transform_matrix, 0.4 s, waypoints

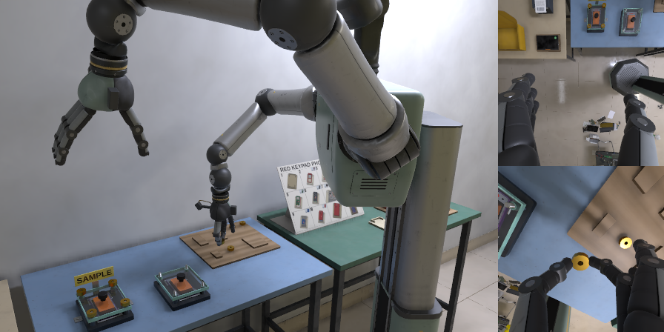R 412 -379 890, 0 0 -100, -24 -97 0, 21, tips 0 -21 145, 23 81 144, 0 18 146, -23 82 144. L 592 257 1387, 20 -17 -97, -87 -49 -9, 126, tips 0 76 145, 23 -74 147, 0 -74 147, -23 -74 147. Base. Camera 337 1012 1588, -2 -96 -29, -100 1 1
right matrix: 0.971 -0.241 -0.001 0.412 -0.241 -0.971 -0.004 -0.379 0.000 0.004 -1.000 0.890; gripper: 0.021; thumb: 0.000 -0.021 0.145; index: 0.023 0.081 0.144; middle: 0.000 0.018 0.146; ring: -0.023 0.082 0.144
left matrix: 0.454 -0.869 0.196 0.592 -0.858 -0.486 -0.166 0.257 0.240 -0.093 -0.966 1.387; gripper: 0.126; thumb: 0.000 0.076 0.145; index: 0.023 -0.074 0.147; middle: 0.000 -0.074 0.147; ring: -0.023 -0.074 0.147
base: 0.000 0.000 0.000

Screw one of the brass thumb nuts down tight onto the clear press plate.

right matrix: 1.000 -0.022 -0.001 0.485 -0.022 -1.000 -0.002 -0.311 -0.001 0.002 -1.000 0.895; gripper: 0.006; thumb: 0.000 -0.012 0.142; index: 0.023 0.079 0.145; middle: 0.000 0.006 0.142; ring: -0.023 0.078 0.145
left matrix: 0.455 -0.869 0.195 0.591 -0.858 -0.486 -0.166 0.258 0.239 -0.092 -0.967 1.387
